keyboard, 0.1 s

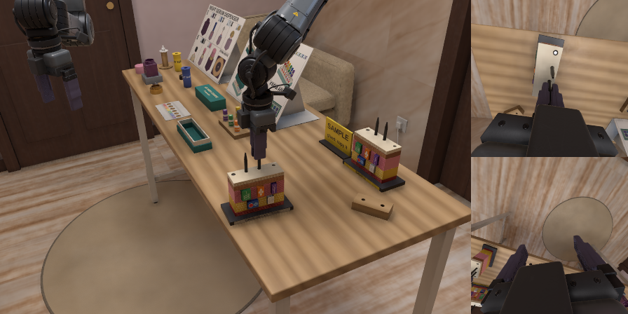R -438 372 923, 0 100 0, -85 0 53, 94. L 31 501 856, -1 100 0, -33 0 94, 7. Base. Camera 1481, -2 51 86, 100 5 0

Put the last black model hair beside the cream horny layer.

L> f5 x7
